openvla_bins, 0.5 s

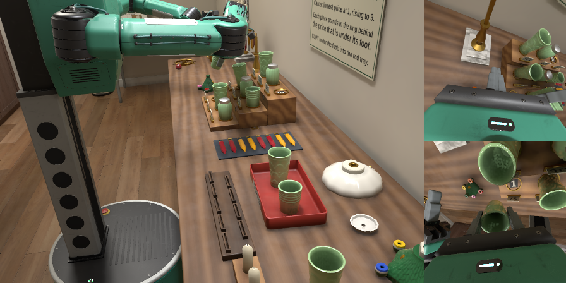R 27 -336 1457, -28 67 69, 9 73 -68, 54. L 60 -404 1592, 74 66 16, 3 20 -98, 0. Base. Camera 1313, -6 -89 -46

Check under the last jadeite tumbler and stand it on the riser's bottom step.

121 159 131 82 154 83 94 128 128 128 128 128 128 2 128 128 128
